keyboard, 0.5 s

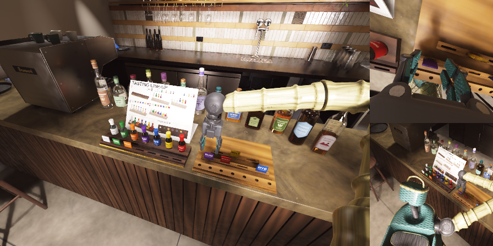R 119 533 541, 1 100 -1, 95 -1 -32, 58. Base. Head -16 36. Camera 617, 0 59 81, 100 0 0

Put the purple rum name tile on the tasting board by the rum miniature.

> f28
